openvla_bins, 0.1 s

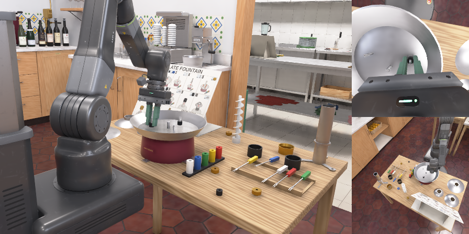R -88 19 1143, -13 99 11, -89 -16 44, 16. Base. Camera 1219, 3 -96 -29

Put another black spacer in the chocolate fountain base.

128 128 128 128 128 128 64 128 128 128
